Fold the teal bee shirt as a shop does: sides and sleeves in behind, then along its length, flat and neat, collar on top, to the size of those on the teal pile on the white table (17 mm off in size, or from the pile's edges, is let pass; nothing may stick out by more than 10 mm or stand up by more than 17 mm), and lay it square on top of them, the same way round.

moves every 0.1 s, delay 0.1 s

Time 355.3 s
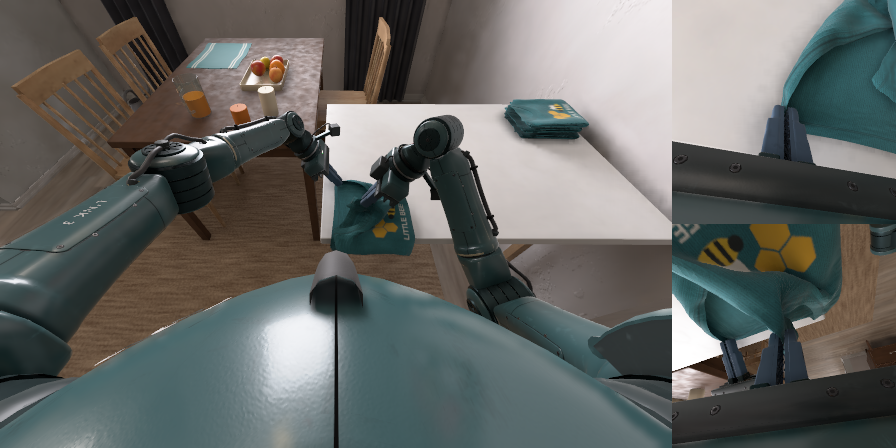C554 R516603342454588515474503403004e570599280 L503623378558582500500500400003e442557312 E500554

R501500499500503501500
hold
hold
R500500500
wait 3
L500497500
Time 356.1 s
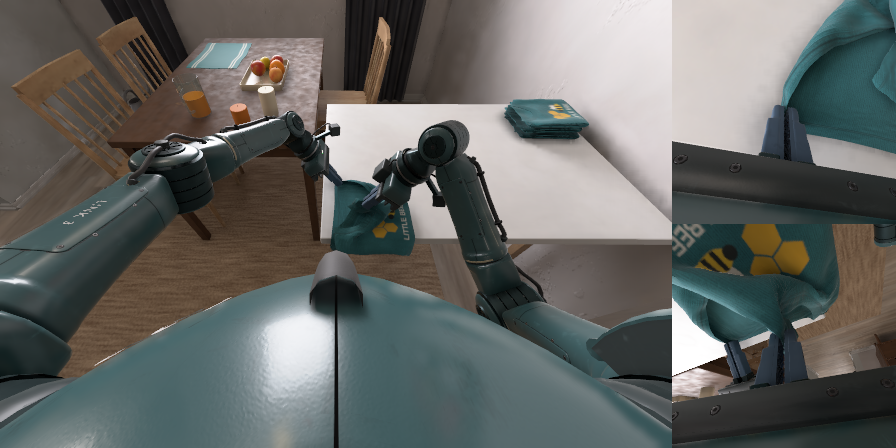C554 R517603341453587517469503405004e572600278 L503623378558582500500500400003e442557312 E500554

L500493498501499500500
L500489496502499500500
L500487494502499500500e478487502
L500486493503498500500e475486500
L500488490504497500500e473488499
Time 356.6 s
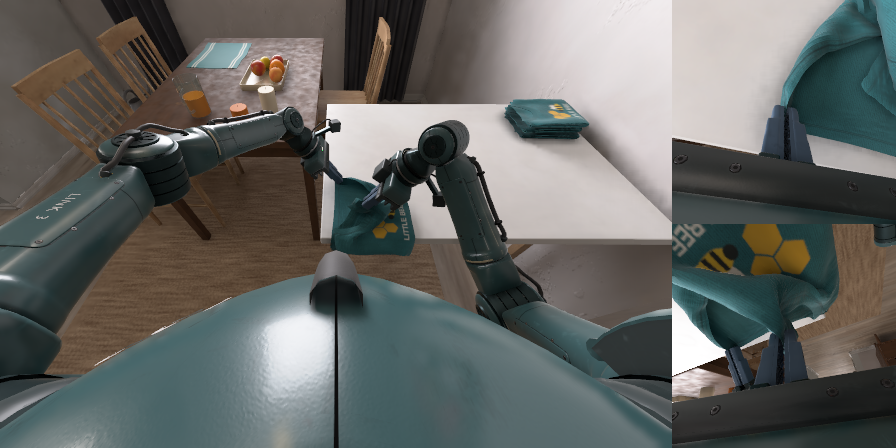C554 R517603341453587517469503405004e572600278 L503618376557582504502503400003e434554313 E500554

L500489488506496500500e471486497
L500490485507495500500e472483497
L500491483508494500500
L500494482508495500500
L501497482508495499500
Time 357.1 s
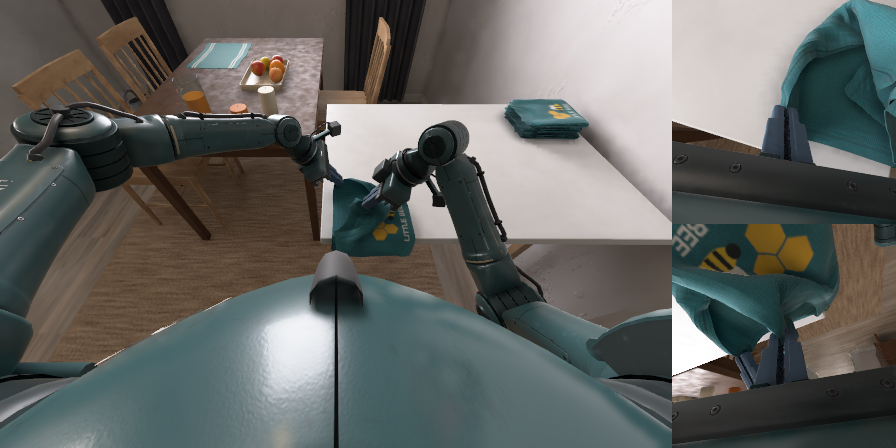C554 R517603341453587517469503405004e572600278 L502613369556581520511516402003e419545311 E500554

L501500483508494499500
L500502483508494500500
L500504483507495500500
L501506483507495500500
L501507485508494500500
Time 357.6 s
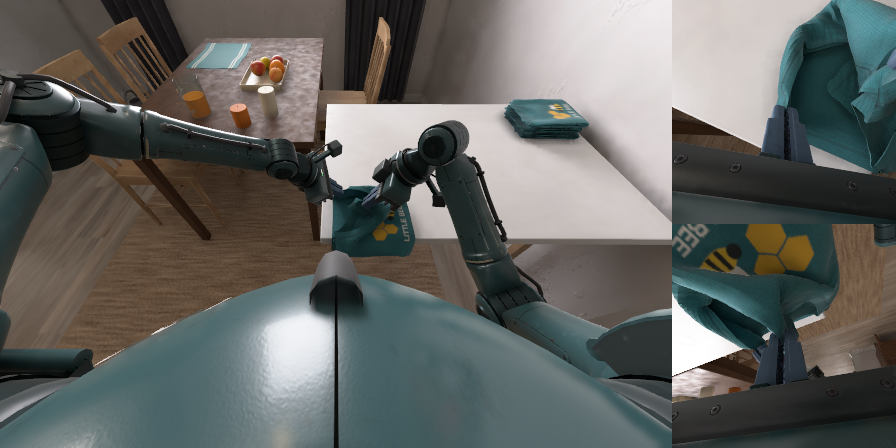C554 R517603341453587517469503405004e572600278 L502614359553576538521532408003e413537310 E500554

L500508487509493499500
L500509490509494499500
L500508493507495500500
L500507495505496500500
L500504497503498500500
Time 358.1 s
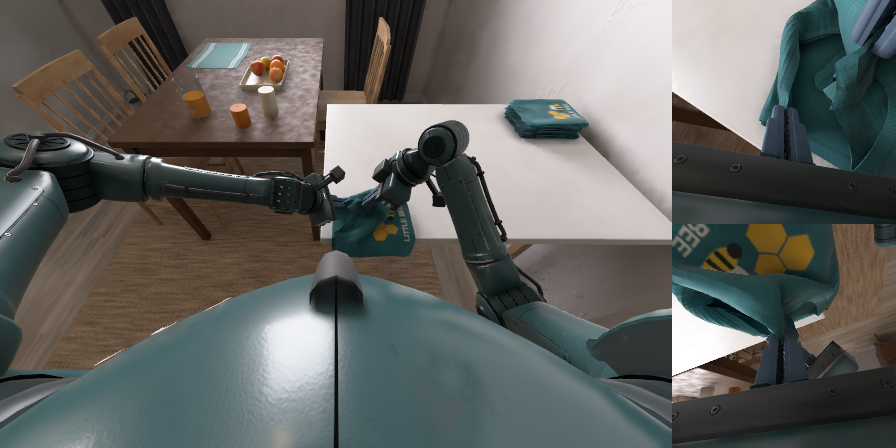C554 R517603341453587517469503405004e572600278 L502619353548570553531543415003e408552306 E500554

L500502499
L500500500501500500500
hold
hold
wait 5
L500502499498501500500
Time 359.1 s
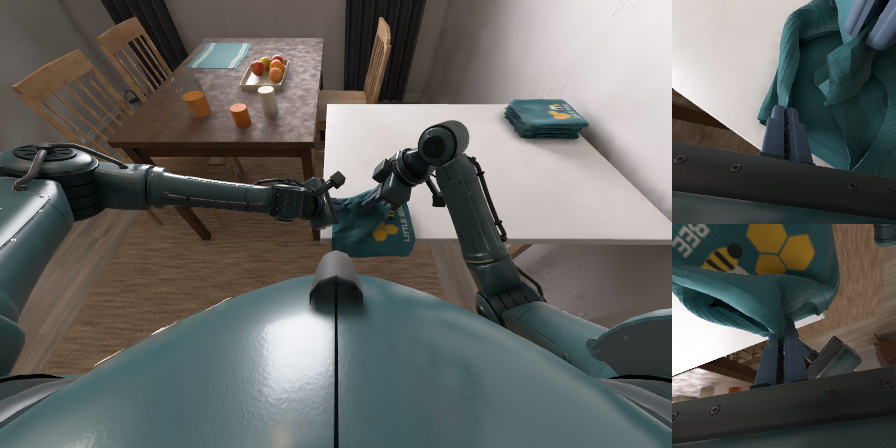C554 R517603341453587517469503405004e572600278 L502619353548569554531545416003e408553305 E500554

L500503497496503500500
L500503496495504500500
L499503496495504500500
L499504496494503500500
L499503497495503500500
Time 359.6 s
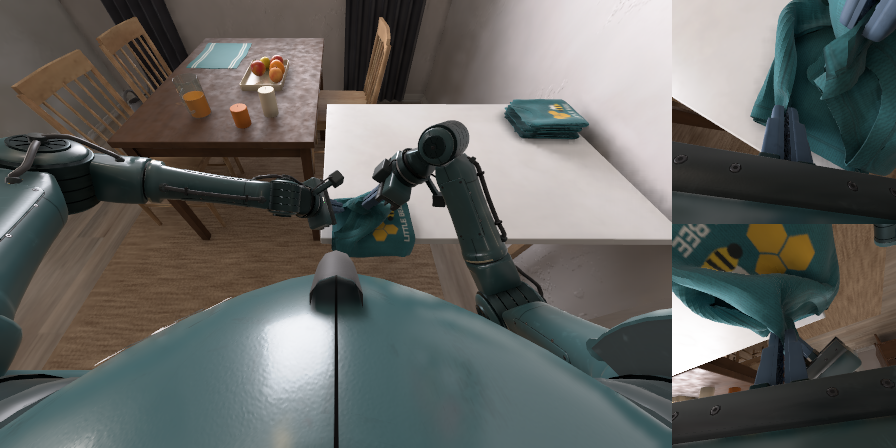C554 R517603341453587517469503405004e572600278 L502621351551572546526538411003e409549306 E500554

L499502498497502500500
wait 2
L500500500
hold
L500501500
L500502500
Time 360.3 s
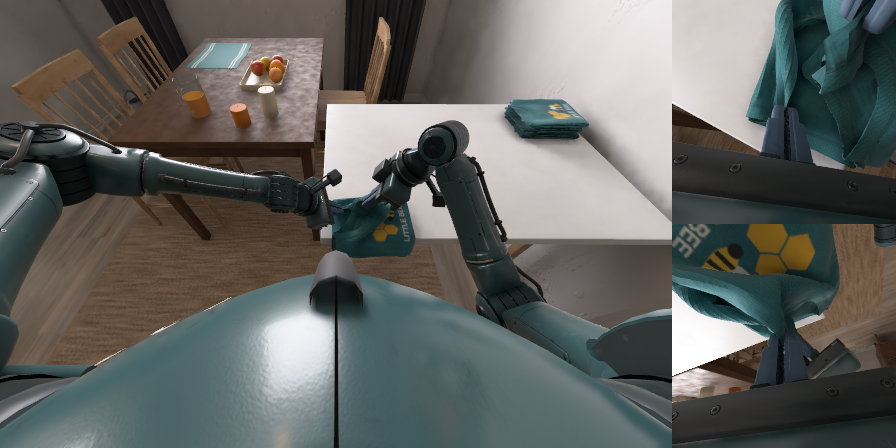C554 R517603341453587517469503405004e572600278 L502622350552574542524534409003e409547307 E500554

hold
hold
hold
L500502500
hold
hold
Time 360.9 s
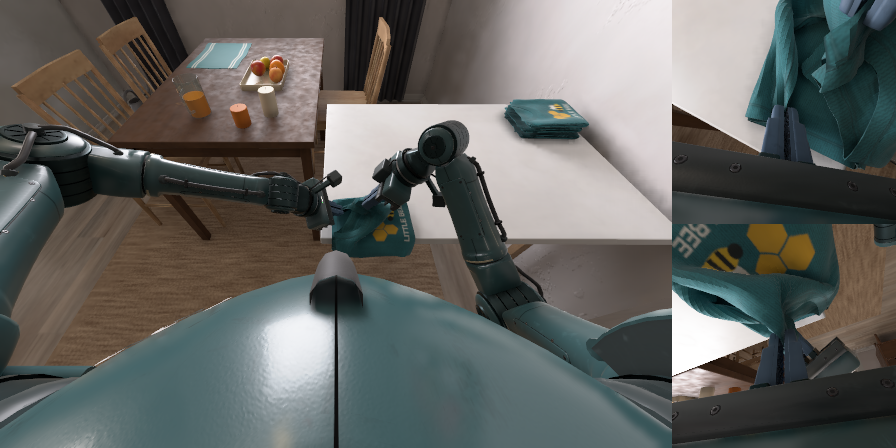C554 R517603341453587517469503405004e572600278 L502622350552574542524535409003e409548307 E500554

L500501500
hold
hold
L500501500
L500502500
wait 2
R500500502e504498503 L500501502
R500500505e507495505 L500501505
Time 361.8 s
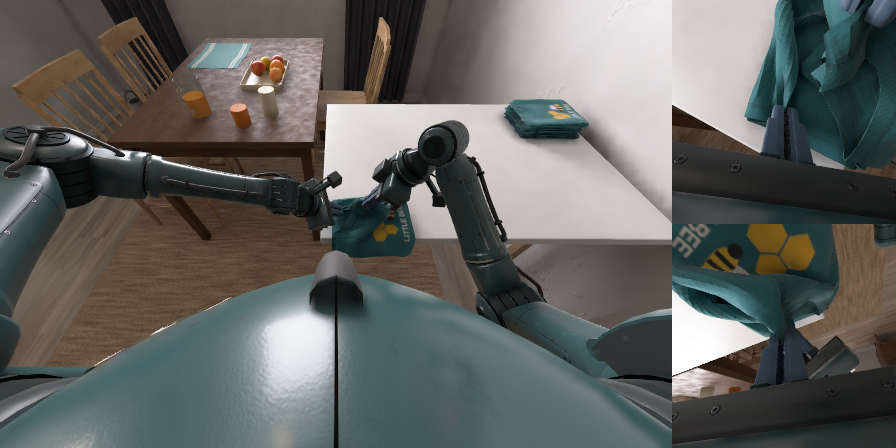C554 R517603341453587517469503405004e572600278 L502623351552574542524535409003e409548307 E500554

R501500508e506494507 L500501509
R500500511e505493508 L499501511
R500501512 L499501512
R500501512 L500501513
R500500513 L500502514
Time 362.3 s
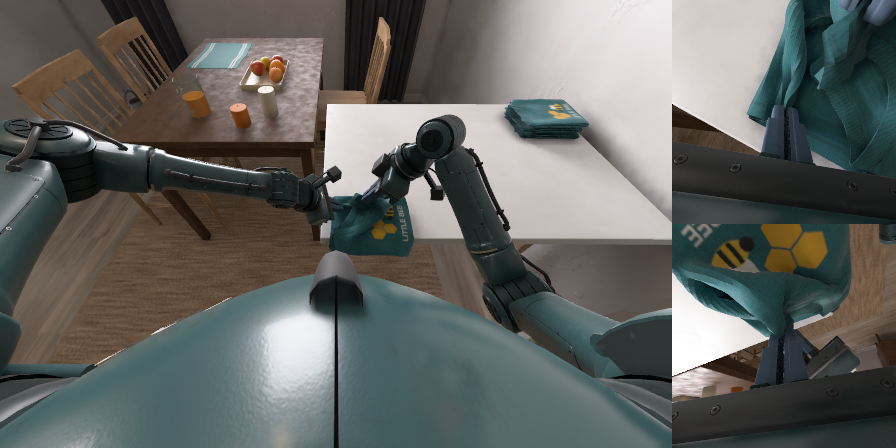C554 R517603346454587517470503405004e575596282 L502623356552574542524534409003e412546309 E500554

R500500514 L500502514
R500500513 L500502513
R500500511 L499502512500500501500
R500500509 L499502510
R500500506 L500502507
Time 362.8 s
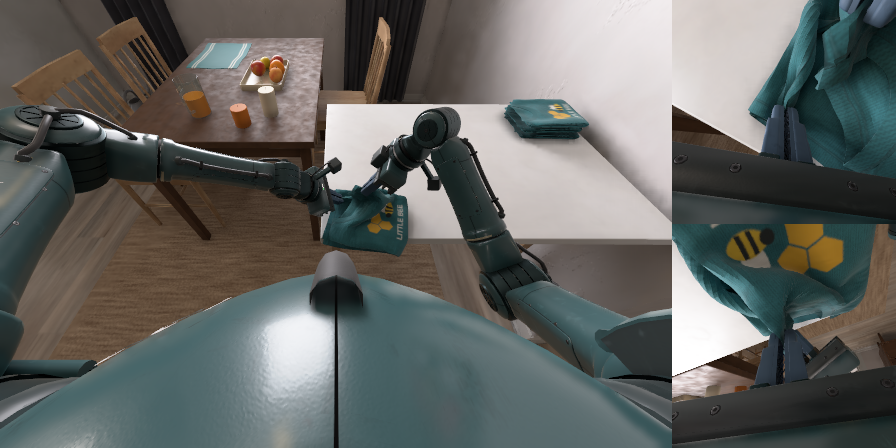C554 R517603353453587517470503405004e573593286 L502623362552574542524535409003e416543310 E500554

R500500503
hold
hold
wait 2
L499497497
L498493495500500500517
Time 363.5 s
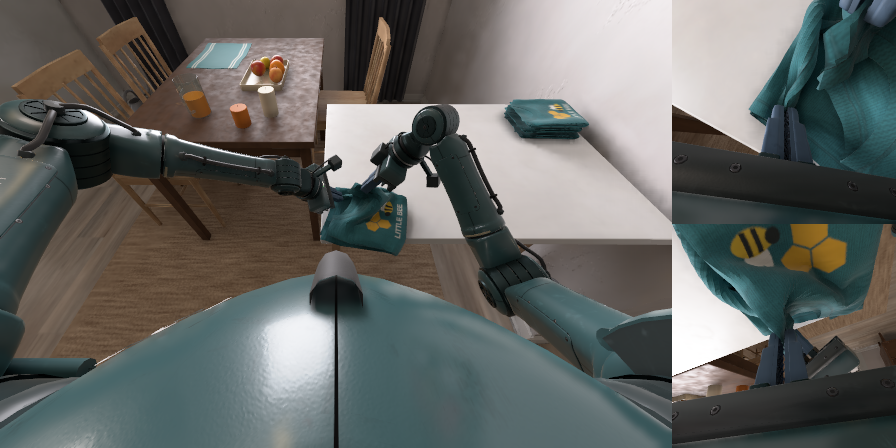C554 R517603354453587517470503405004e573593287 L502623363552574542524535409003e416543311 E500554

L499494496
hold
hold
hold
hold
R502500498 L498497499
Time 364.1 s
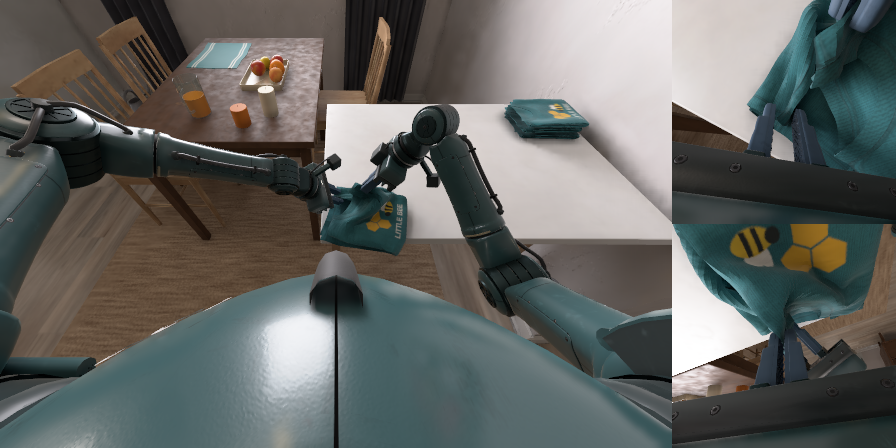C554 R517603354453587517470503405004e573593286 L502621362552574542524535409020e414542310 E500554

R503499496 L496494499500500500506
R504498494 L494490500
R505499492 L494488500500500500505e495484499
R506499490500502500500 L497488500499501499500e500482501
R506499489500504501500e503501494 L499490500497502498504e502483501
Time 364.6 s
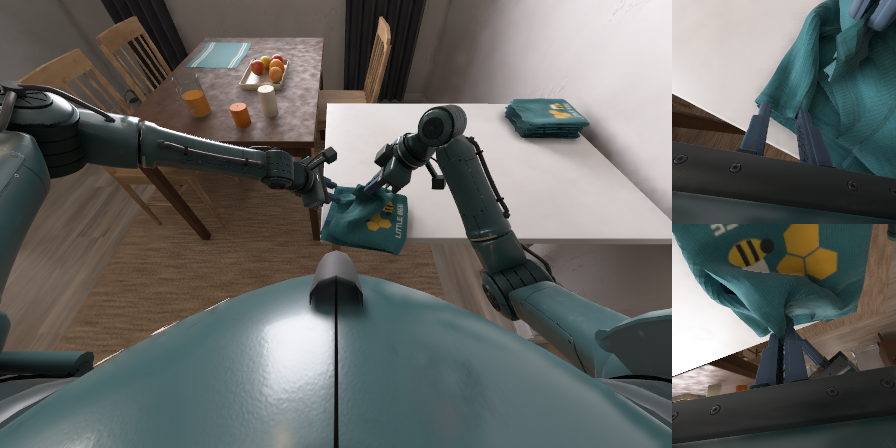C554 R519602350454587518468503405004e575594284 L499615361553574541524534409029e412535309 E500554

R505499491501505502500e505506486 L502491502496503496500e506484502
R505502492501506503500e502504492 L504495504495504495503e506491502
R505501492501507504500e504509484 L508494508495505495500e503506501
R505501491501507504500 L512494510494505494503e499524500
R504500491501507504500 L516496510494505494500e500534499
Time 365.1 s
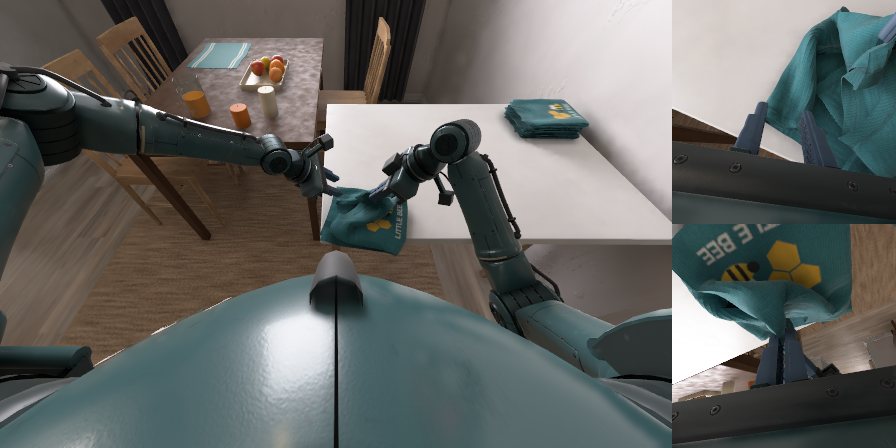C554 R522602346451584524459502409004e577598278 L502612364561573532520525405039e414533310 E500554

R504500492501507504500 L517498511495505495500e508531501
R504501494501506503500 L515498510496504496500
R502501495501504502500 L513499507497503496500
L507500504
R500500500 L503500502
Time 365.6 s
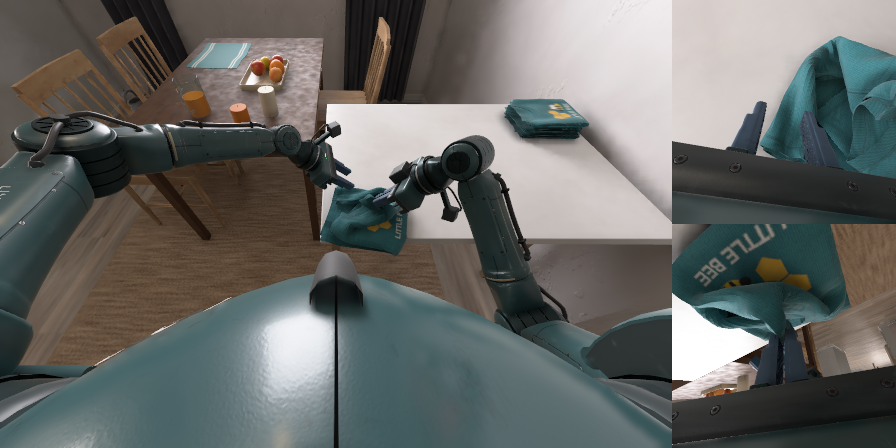C554 R524603342450581531450501414004e579602270 L510611369569569521514515402039e418547310 E500554

L501500500500500500500
hold
hold
hold
R500500499 L501498505501499500506
R501500498 L503495510502498501516
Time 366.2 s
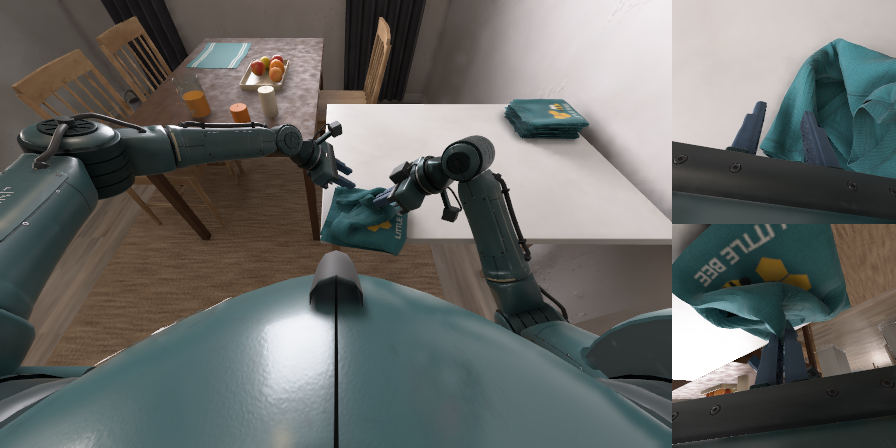C554 R524603342450581531450501414004e579602270 L510610370569569521515515402042e419548311 E500554

R501501496 L507493515503497501500
R501501495 L509493518504496501516
R501501495 L510494519504496502500
R502501495 L511494519505496502516
R502502494 L512496516505495502500
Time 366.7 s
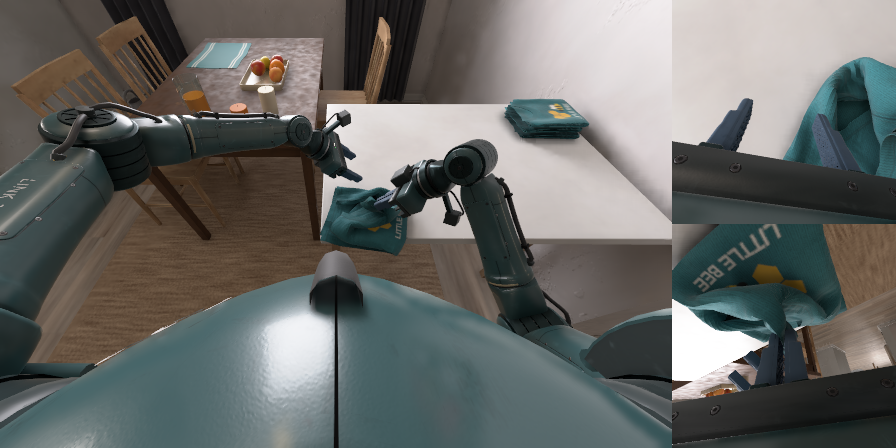C554 R524603340450581531450501414004e580602269 L514607378566569529520521404071e425546313 E500554

R501502494 L512498512505495501514
R501502494 L512499508505496501500e517488504
R501502494 L512501504504497502500
R502502494 L513506501501498501500
R502503494 L513513498499500500500
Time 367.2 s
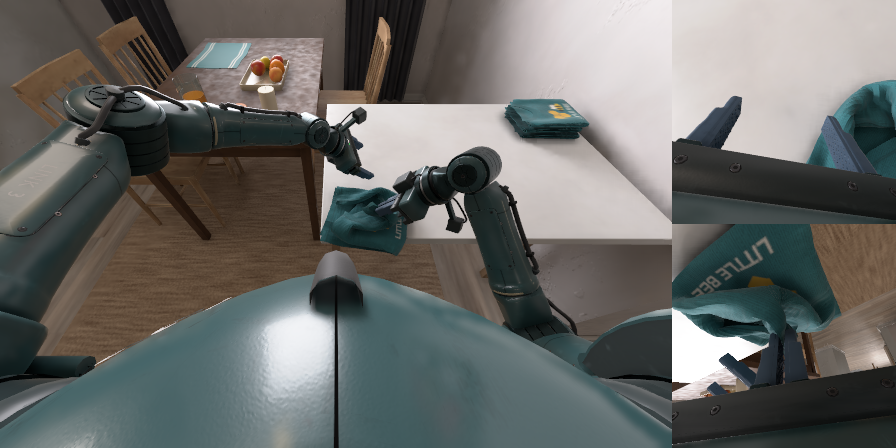C554 R525604336450581531450502414004e581604265 L522607383561568540526530408090e436541315 E500554

R501503495 L513516497498502500500
R500502496 L512514496498503500500
L509512494496503500500
L506509492495504500500
L505507490495505500500
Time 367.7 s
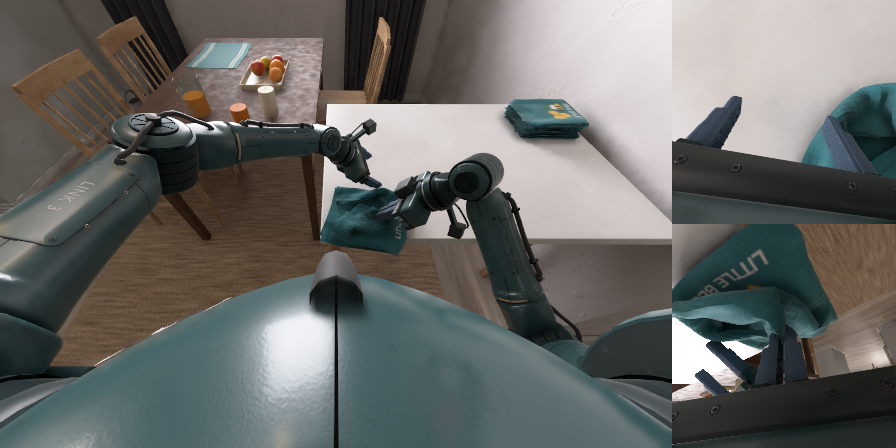C554 R525605335450581531450501414004e582604263 L527614380563570533522525406090e441549314 E500554

L505506487495505500500
L505506486495505500500
L505505486495505500500
L505506486495504500500
L505505486495504500500
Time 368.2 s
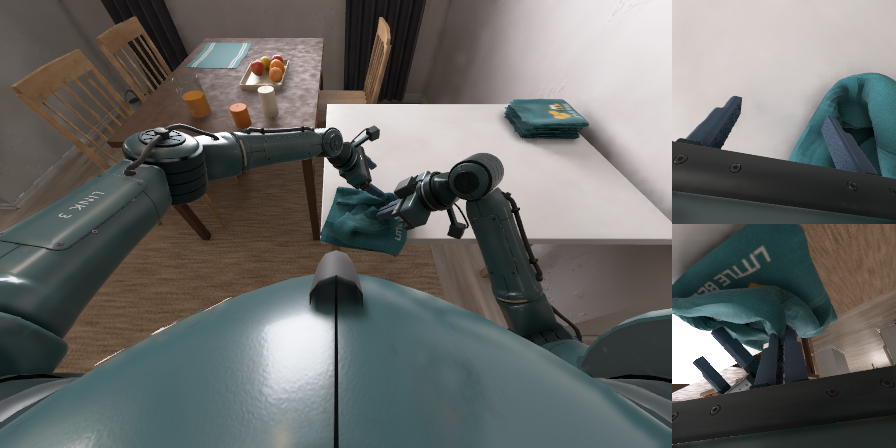C554 R525605335450581531450501414004e582604263 L530618373566573519513515402090e442554313 E500554

L503504489496503500500
L502503493497502500500
L501502496
hold
hold
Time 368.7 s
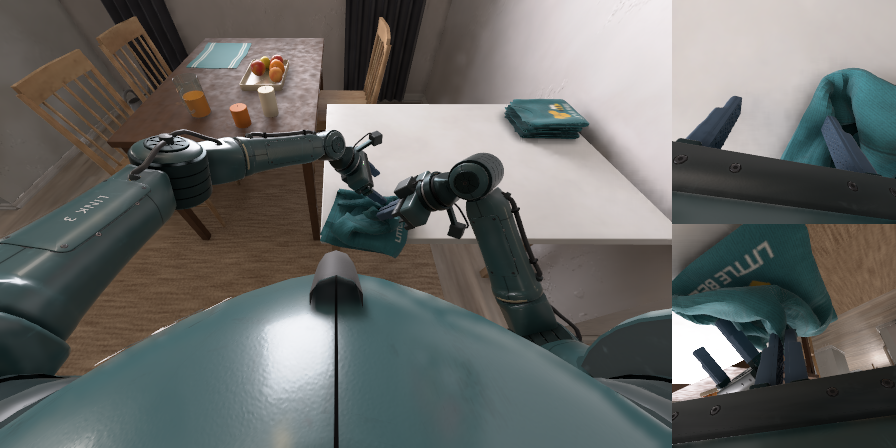C554 R525605335450581531450501414004e582604263 L531619369566574514509510401090e442555313 E500554

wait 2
L504500500
L508500499
L511500497
L512500498
L510501499e511498500
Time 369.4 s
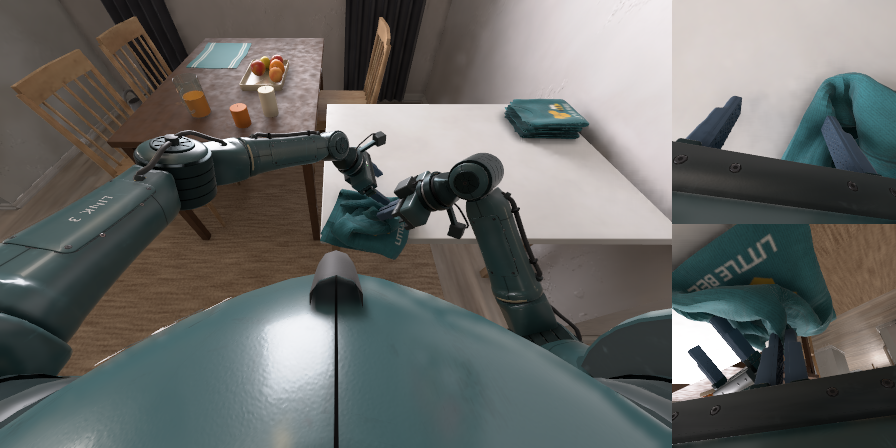C554 R525605335450581531450501414004e582604263 L534619368566574514509510401090e445555313 E500554

L507502499
L505502500
L502503500
L501502500
hold
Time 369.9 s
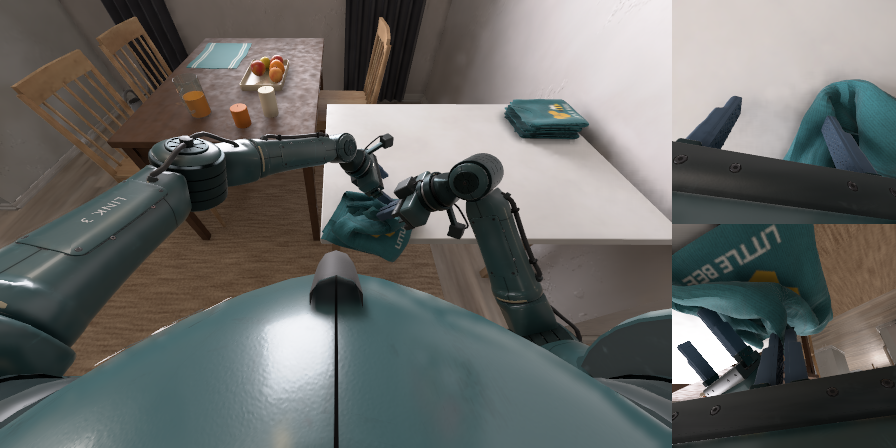C554 R525605335450581531450501414004e582604263 L538620368566574514509510401090e449556312 E500554

hold
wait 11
R499500502 L499500502501499500500
R499500504 L497500504502499500500
R498499506 L496499507503498500500
R496499508 L495499509504496500500
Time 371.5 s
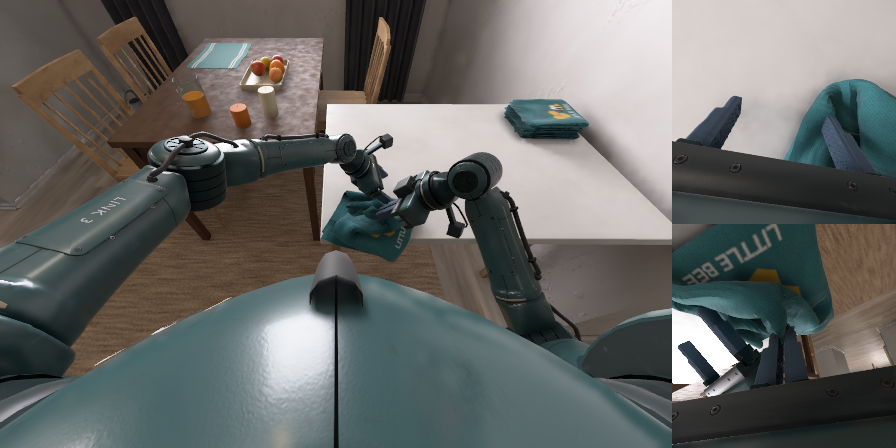C554 R525605336450581531450501414004e581604264 L537620369566573515510511401090e448556312 E500554

R496499509 L494498510505496500500
R496499510 L493498510505496500500
R496499510 L494498510505495500500
R496499510 L494498510505495500500
R496499510 L494499510505496500500
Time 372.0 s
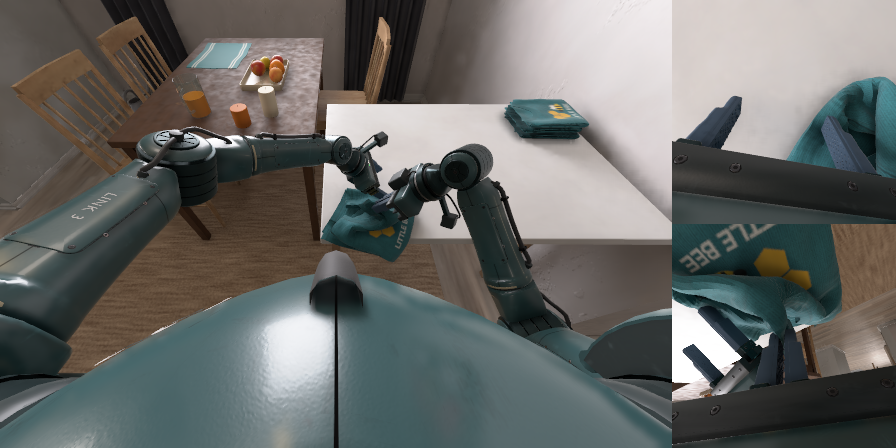C554 R523605341450581531450501414004e579603269 L534619374564571528519521404090e445553313 E500554

R496499509 L494499509504497500500
R497499506 L496498507503497500500
R498499504 L497499505502498500500
hold
R500500501
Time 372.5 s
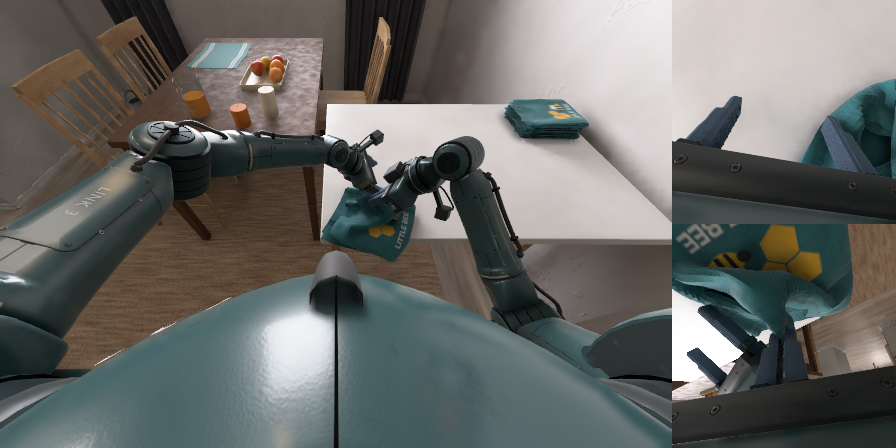C554 R521604345450581531450501414004e577602272 L532618378563569535523526406090e444551314 E500554

hold
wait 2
R501500498 L500500498
R502500496 L499500496499501500500
R503501494 L498501493497503500500
R504501492 L498502491496504500500
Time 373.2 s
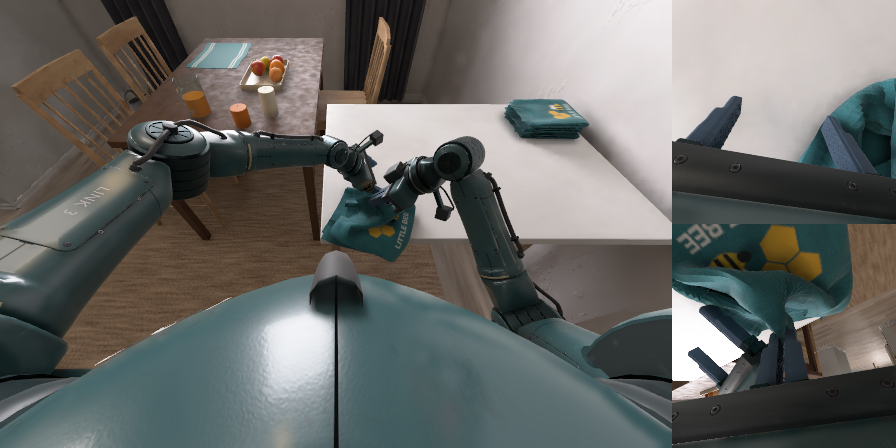C554 R522604344450581531450501414004e578602270 L531618377563570534522525406090e443552314 E500554

R505500490 L498501490495504500500
R505500489 L498501489495504500500
R504501490 L498501489496504500500
R504501491 L499501490496504500500e497499500
R503501493 L499501493497503500500
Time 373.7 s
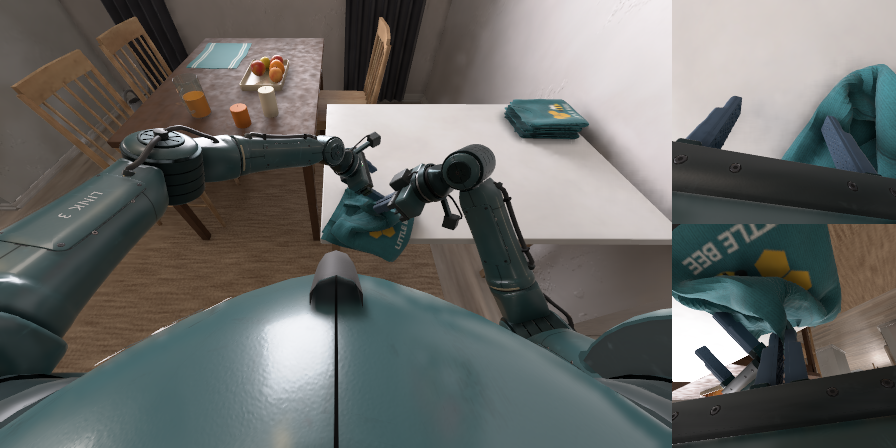C554 R524604339450581531450502414004e581603267 L530619372565572524516518403090e441553313 E500554

R502500495 L499501495498502500500
hold
hold
hold
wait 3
L498495499
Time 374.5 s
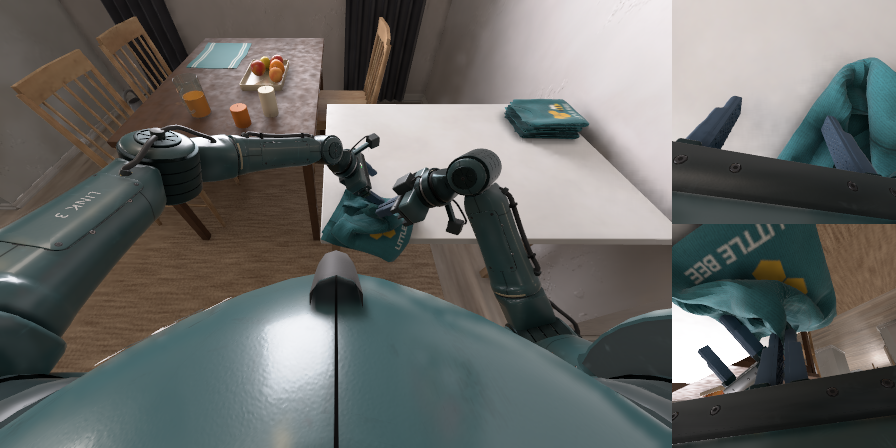C554 R525605336450581531450501414004e582603265 L530619370566573519513514402090e440553313 E500554

L495490499
L490485499
L486481498
L482479498
L479479498
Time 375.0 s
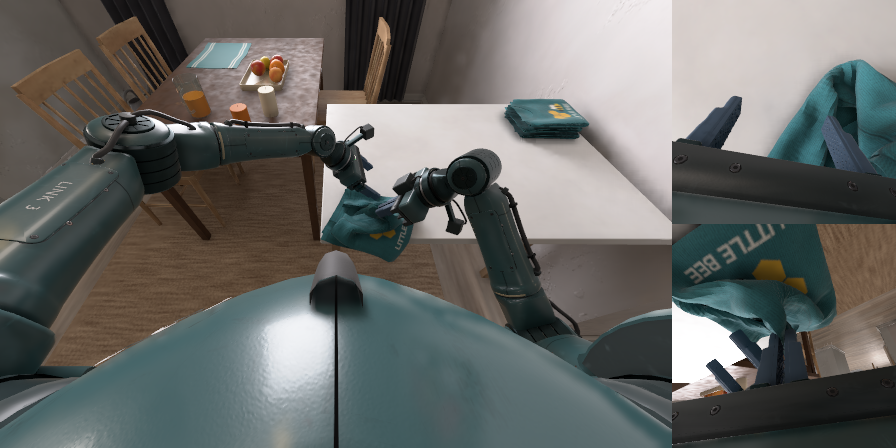C554 R525605336450581531450501414004e582603265 L524611369566573519513515402090e432547314 E500554

L477479497
L476480497499500500500e475483496
L476481498
L475482498
L475483496499501501500
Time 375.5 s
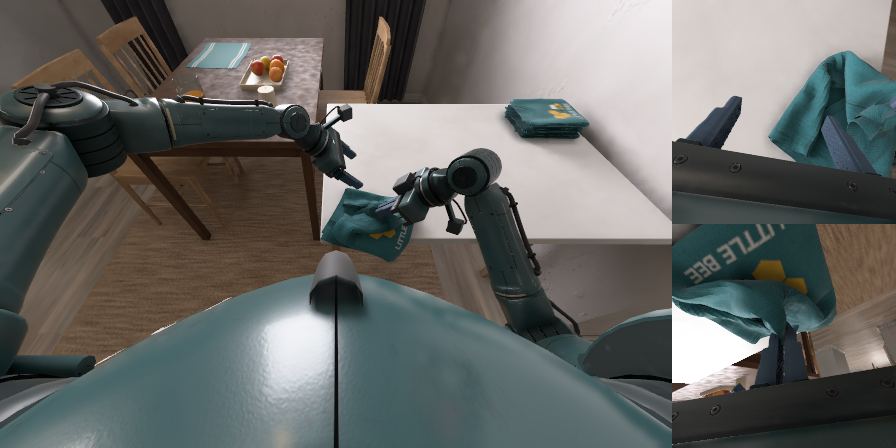C554 R525604336450581531450501414004e582603265 L512601367566573519513514402090e421540312 E500554

L474485496497502503500
L474487495496503503500
L474487495497503503500e483491494
Re497501498 L474488495497503503500e484490493
L477490495497503502500e486494493
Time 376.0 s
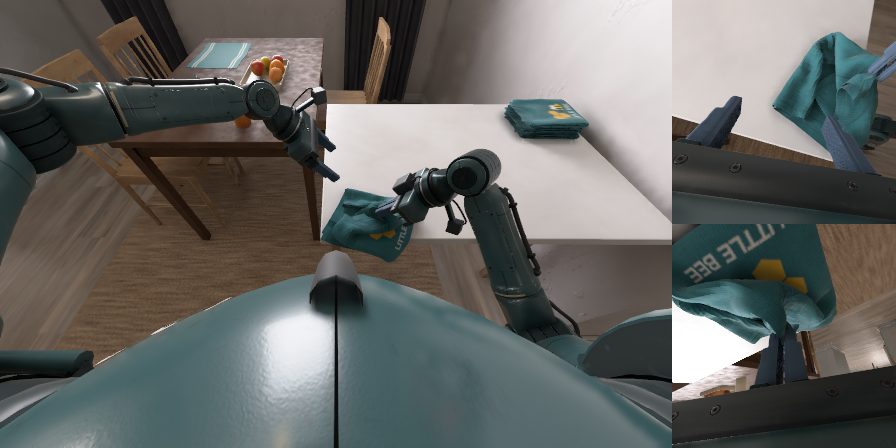C554 R525605337450581531450502414004e581604265 L496593365563577512508510401090e408534308 E500554

L482494496497502502500e489497494
L487496497e493495496
L493498498499501501500e496499498
Le499500499
hold
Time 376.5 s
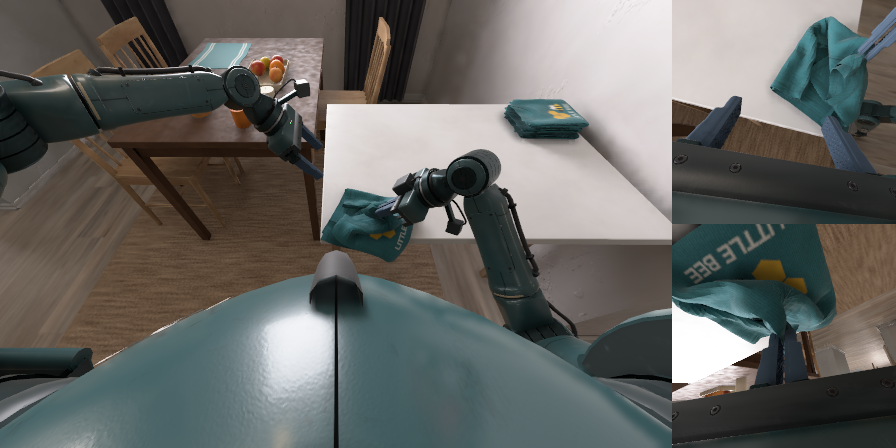C554 R525605337450581531450502414004e581604265 L490590363561579508505507400090e404533306 E500554

hold
hold
hold
R499501503500499500500
R497501507499497499500
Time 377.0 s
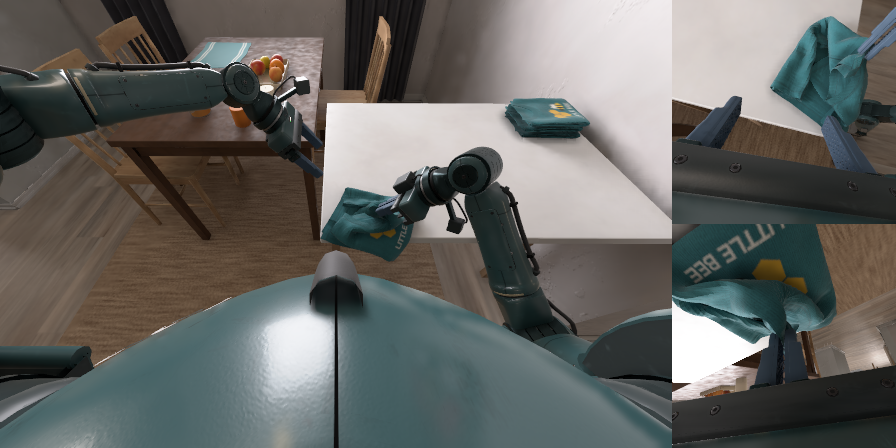C554 R525604337449581530450502413004e581603266 L490589363561579508505507400090e405532306 E500554

R495500512498495498500
R494500516498494497500
R493501518499494497500
R493502518498493497500
R493502518498492497500
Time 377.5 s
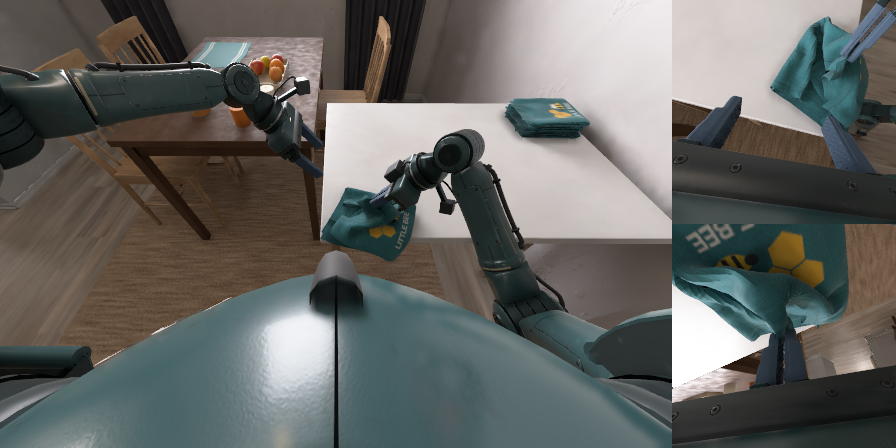C554 R522604344450584523459501409004e579600274 L490589363561579508505507400090e405532306 E500554

R493502517498492496500
R493503517498492496500
R493505517498493497500
R493507516499493498500
R493509515499493498500
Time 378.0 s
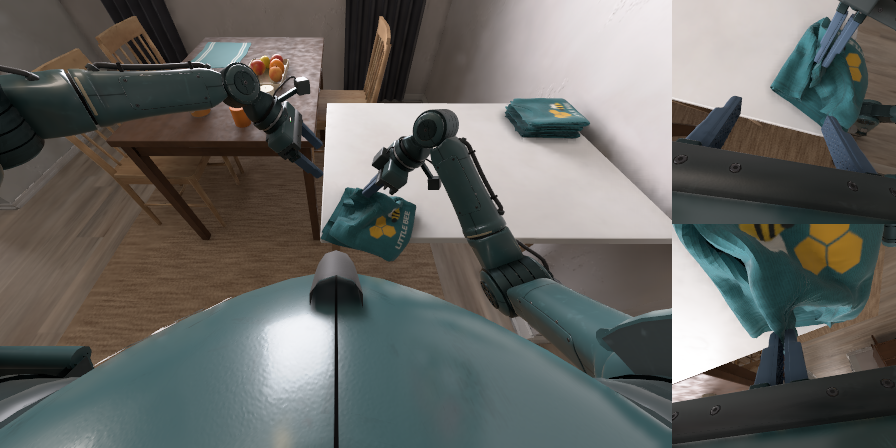C554 R518606354453588512473499404004e574593286 L490589363561579508505507400090e405532306 E500554

R494512514498493497500
R494513514498493497500
R494514513499493498500
R495513512499494498500
R497511509499495498500
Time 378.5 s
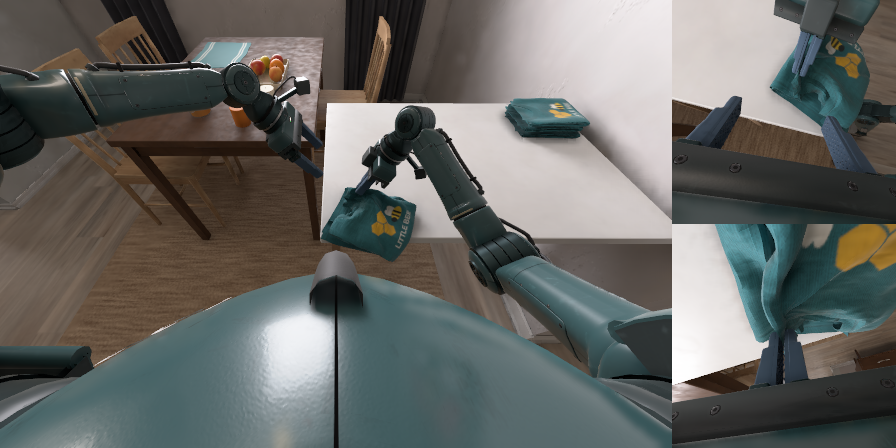C554 R514613361456590503487496401004e569587294 L490589363561579508505507400090e405532306 E500554

R498508506499497499500
hold
R499501501
hold
hold
hold
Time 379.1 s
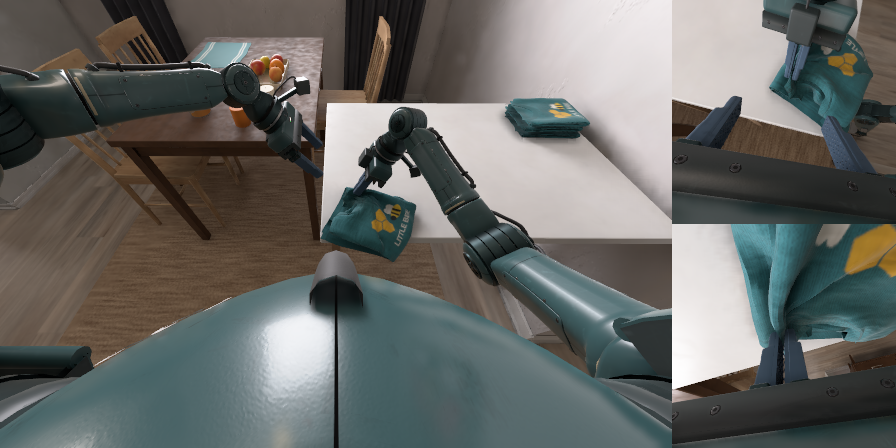C554 R513616363457590500490495401004e566585296 L490589363561579508505507400090e405532306 E500554

hold
L500500499500500500497
R500500500500499500500 L500500496500502501500
R500500501499499500500 L500501492499504502500
R500500502498499501500 L501502486499506503500
R499500502497499502500 L502504481498508503500
R500501502497498502500 L502506478498510504500
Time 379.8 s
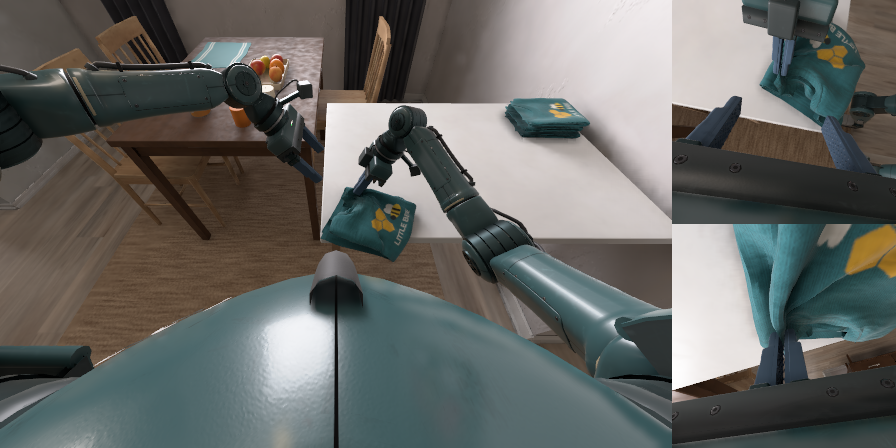C554 R513616364456590497492493401004e565584297 L490590359559581503498506400088e404532306 E500554

R500501502497498502500 L502509477498511505494
R500500502496498502500 L503510478498512505500
R500500502496498502500 L504511478497511505494e506498503
R500500503497499502500 L504513479498510505500e508497504
R500501502497499501500 L505515479500509504494
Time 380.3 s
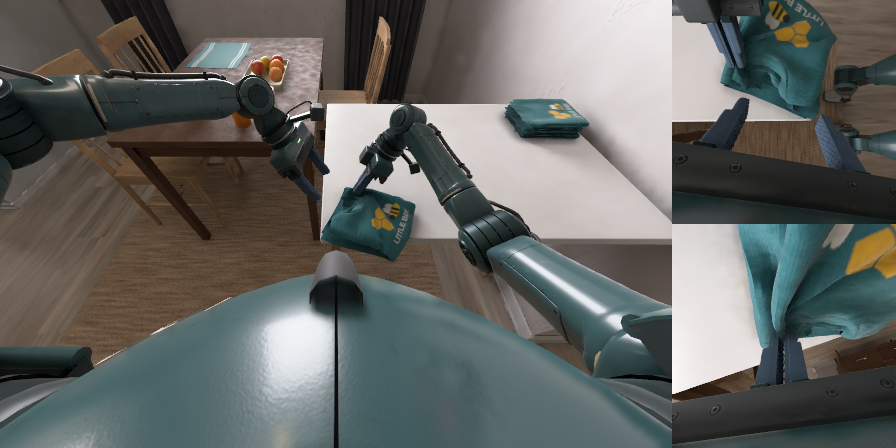C554 R513617365453588490496486401004e563581300 L492596346551585489477500403074e406533307 E500554

R500502502497498501500 L506517480501509504500
R499500503498498502500 L506519481501509504494
R500501502498499502500 L506521482501508503500
R500500502498499501500 L506520485501507503494
L505516488501505502500
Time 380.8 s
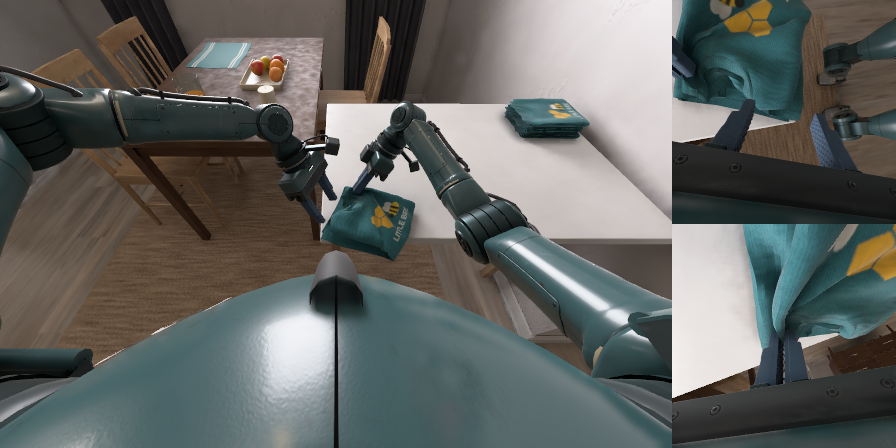C554 R513617366451586484499481402004e561577303 L495607335541589482461500408056e411535309 E500554

R499501501499499500500 L504512492501504501494
R500501500 L502506497
hold
L500500500
hold
hold
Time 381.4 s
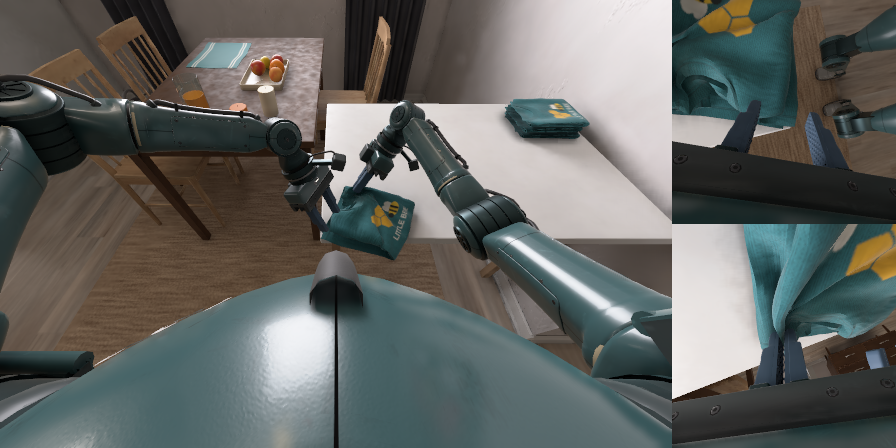C554 R513617366451586483500480402004e560576304 L497610333540590482457500410050e412536309 E500554

L501502500500500500497
L503505500500500500496
L505508500e507500503
L507510499500500500497e508502503
L507512500
L506514500
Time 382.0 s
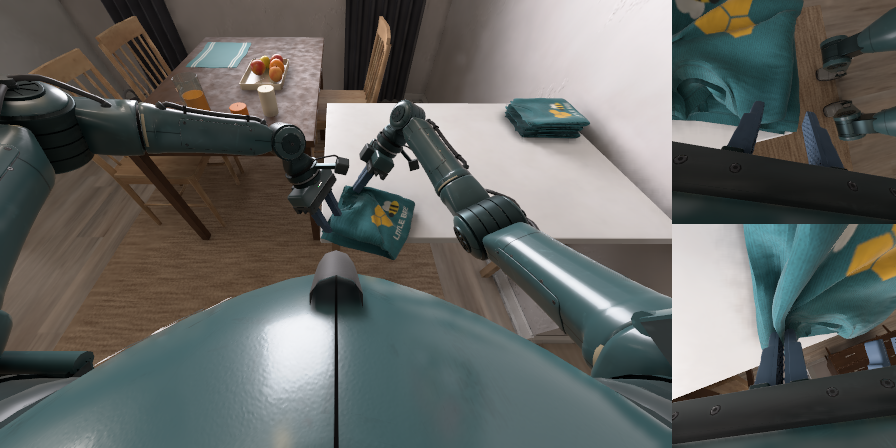C554 R513617366451586483500480402004e560576303 L499613333540590481457500410043e414537310 E500554

L505514500
L505513499
L503510500
L502507500
L501504500
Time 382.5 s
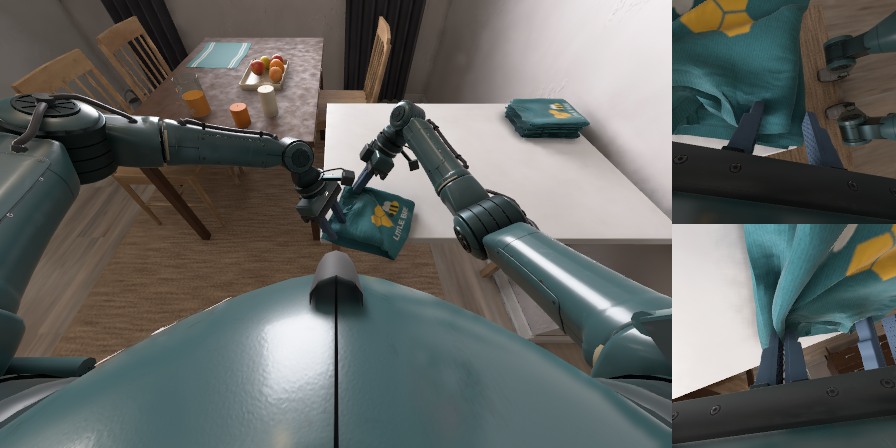C554 R513617366451586483500480402004e560576304 L501620333540590481457500409043e418542311 E500554

hold
hold
L500500501500500501495
hold
L501500501500500500494
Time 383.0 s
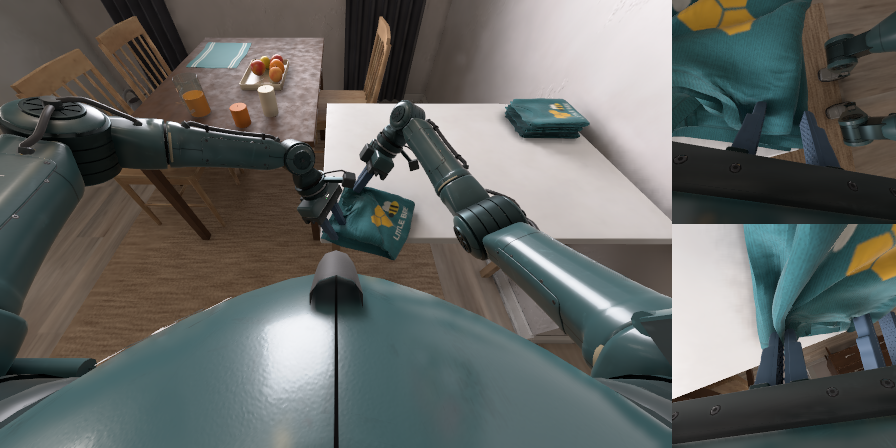C554 R513617366451586483500480402004e560576304 L502621333539590482457500410038e418542311 E500554

hold
L500500501500500500495
L500500502
L501500502500500500494
hold
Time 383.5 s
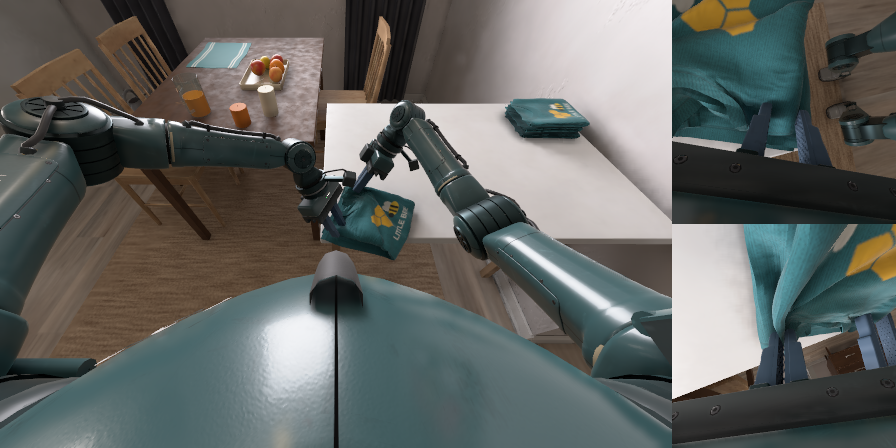C554 R513617366451586483500480402004e560576303 L502621334539590482457500410022e419543311 E500554

L501500501499500500495
hold
L501501501500500500494
hold
L500500501500500500497
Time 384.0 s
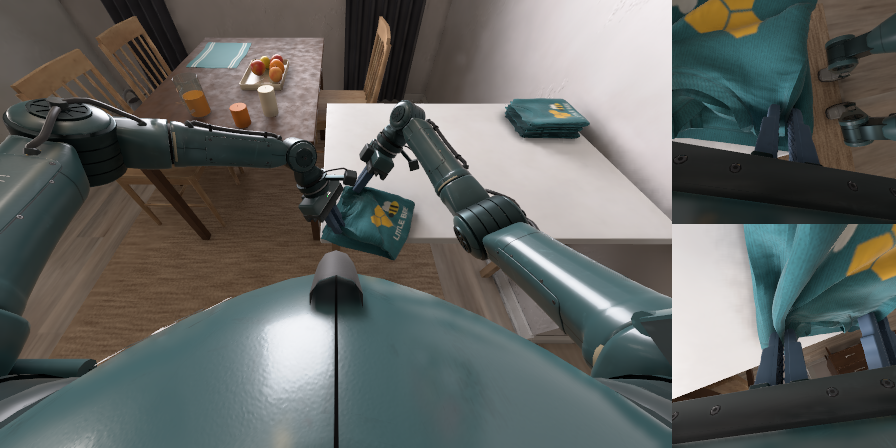C554 R513617366451586483500480402004e560576304 L502621335540590481457500409011e419543312 E500554

hold
L500500500500500500497
hold
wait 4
L499498499
L499495499
